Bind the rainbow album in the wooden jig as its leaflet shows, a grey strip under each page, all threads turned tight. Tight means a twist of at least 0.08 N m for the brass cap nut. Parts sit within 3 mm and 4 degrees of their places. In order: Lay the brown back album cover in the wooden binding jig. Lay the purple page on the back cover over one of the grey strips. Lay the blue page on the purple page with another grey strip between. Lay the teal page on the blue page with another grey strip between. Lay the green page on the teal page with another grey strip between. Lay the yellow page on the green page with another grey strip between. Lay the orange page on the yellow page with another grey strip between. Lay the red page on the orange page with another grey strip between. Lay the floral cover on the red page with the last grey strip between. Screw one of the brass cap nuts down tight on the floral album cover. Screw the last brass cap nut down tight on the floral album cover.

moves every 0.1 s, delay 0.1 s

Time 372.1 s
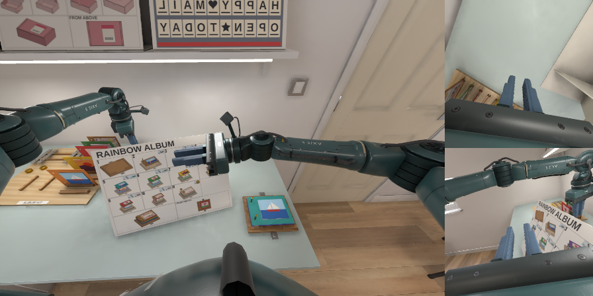C539 R469564320401511491491501600020e594550299 L403600381498600505541505409016e400539304 E504539

B500501499
B499504498
B498507497
B497509496
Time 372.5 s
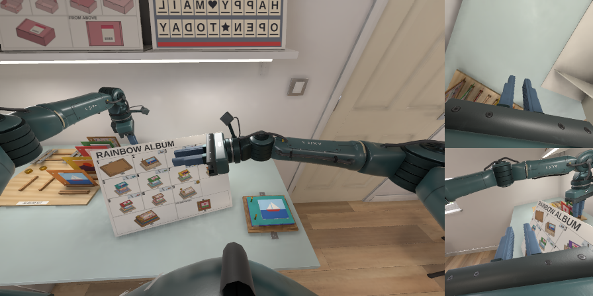C539 R469564320401511491491501600020e593550298 L403600381498600504541505409016e399539304 E504539

B496512495
B495514494
B494517493
B494519492
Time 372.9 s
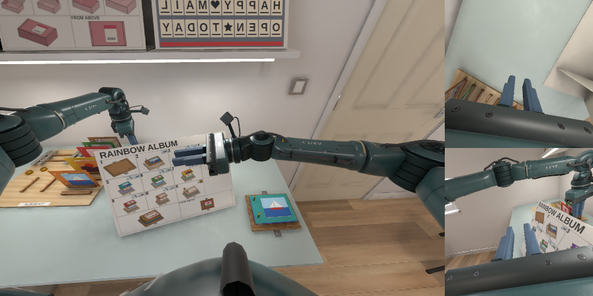C539 R469564320401511491491501600020e593550299 L403600381498600504541505409016e400539304 E504539

B493522490
B492524489
B491526489
B491528488
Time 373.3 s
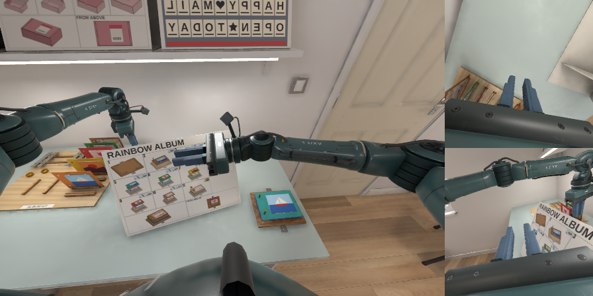C539 R469564320401511491491501600020e592550298 L403600381498600504541505409016e399539304 E504539

B491530487
B490532486
B489534485
B489535484
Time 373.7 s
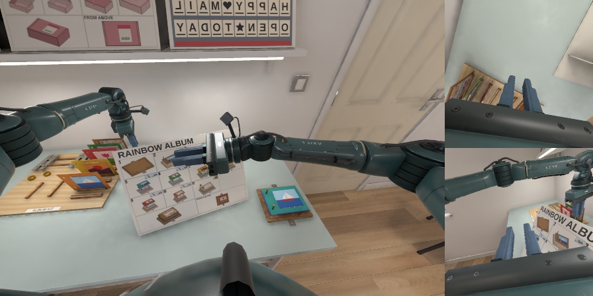C539 R469564320401511491491501600020e592550297 L403600381498600504541505409016e399539304 E504539

B489536484
B488537484
B488539483
B488540483
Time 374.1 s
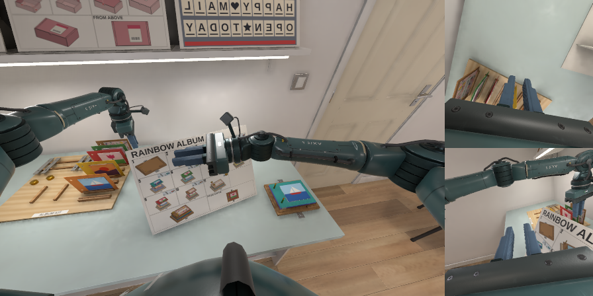C539 R469564320401511491491501600020e592550297 L403600381498600504541505409016e398539304 E504539

B488540483
B487540482
B487541482
B487542482
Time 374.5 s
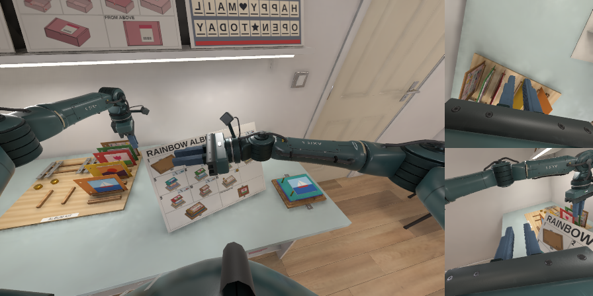C539 R469564320401511491491501600020e592550297 L403600381498600504541505409016e398539304 E504539

B487541482
B487541482
B487540482
B488540482
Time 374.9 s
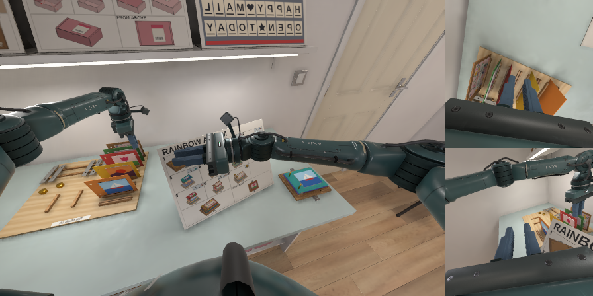C539 R469564320401511491491501600020e594550299 L404600381498600504541505409016e400539304 E504539

R500500500 B488539483
B488538483
B488537484
B489536484
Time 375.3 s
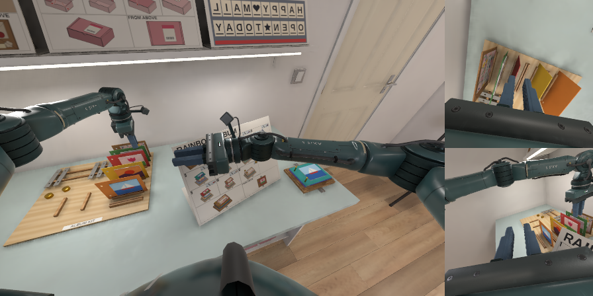C539 R469564320401511491491501600020e594550299 L404600381498600504541505409016e400539304 E504539

B489535485
B490533486
B490531486
B491529487
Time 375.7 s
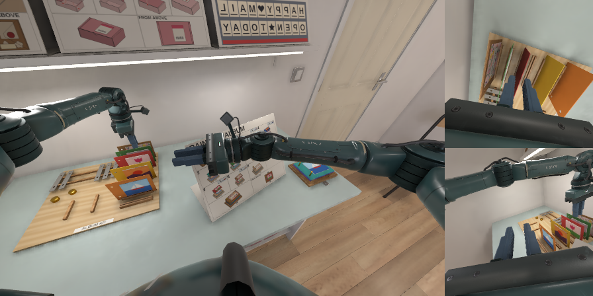C539 R469564320401511491491501600020e593550298 L404600381498600504541505409016e399539304 E504539

B491528488
B492526489
B492523490
B493521491
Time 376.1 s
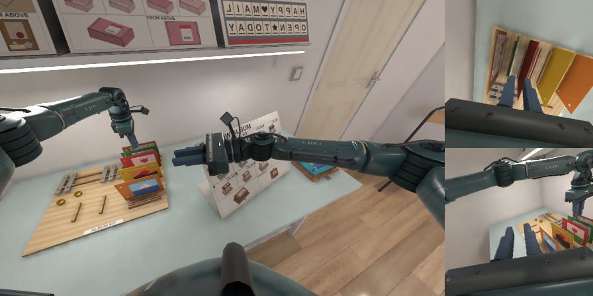C539 R469564320401511491491501600020e593550298 L404600381498600504541505409016e399539304 E504539

B494518492
B495516493
B496513494
B497511495
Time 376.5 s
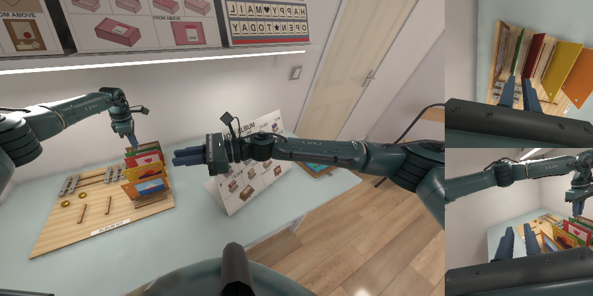C539 R469564320401511491491501600020e593550298 L404600381498600504541505409016e400539304 E504539

B497508496
B498506498
hold
hold
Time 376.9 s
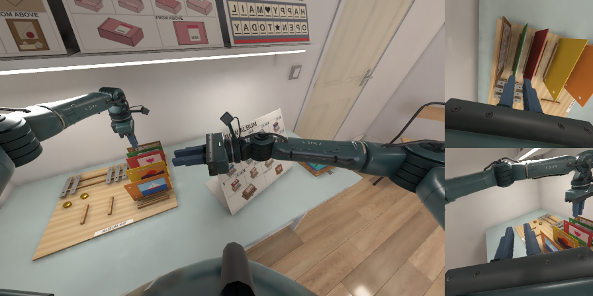C539 R469564320401511491491500600020e594550299 L404600381498600504541505409016e400539304 E504539

hold
hold
hold
L500501500
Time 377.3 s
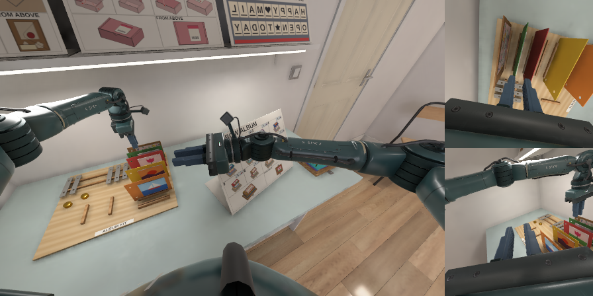C539 R469564320401511491491501600020e594550299 L404600381498600504541505409016e400539304 E504539

L501505502
L502510503501500501500
L502517505502501501500
L503522506503501501500
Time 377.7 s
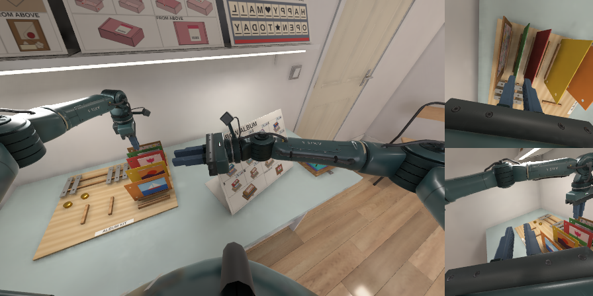C539 R469564320401511491491501600020e594550299 L404604382497600506540506409016e401541304 E504539

L502524505
L501522503
L499520502
L500517502
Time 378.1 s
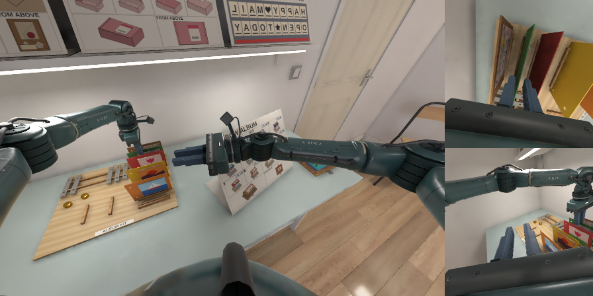C539 R469564320401511491491501600020e594550299 L404614384497600507540508409016e404546306 E504539

L500511501
L500504501
hold
hold
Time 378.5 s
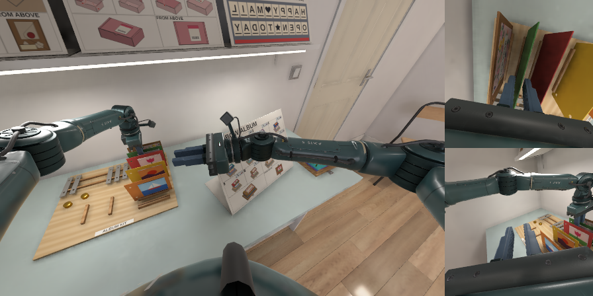C539 R469564320401511491491501600020e594550299 L404617384497600507540508409016e405547306 E504539

L500500500500500500484
hold
hold
hold
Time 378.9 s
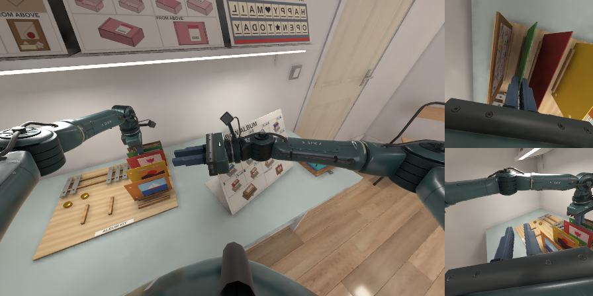C539 R469564320401511491491501600020e594550299 L405617384497600507540508409004e405547306 E504539

L499500501
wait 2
R500500501 L499497501
R501499502 L498493501
R501499503 L494486499
R502499504500501500500 L487483495
